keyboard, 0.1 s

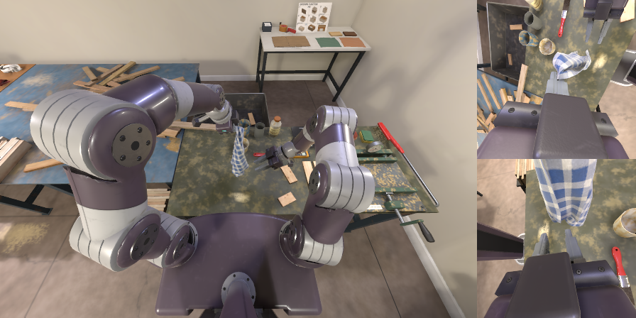R 95 686 398, -73 68 -7, -8 2 100, 34. L -27 465 439, 21 90 37, 5 37 -93, 2. Base. Head 0 57. Camera 1693, 0 84 54, 100 0 0

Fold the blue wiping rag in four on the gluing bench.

R> a2 f1 s1 q1 L> x1
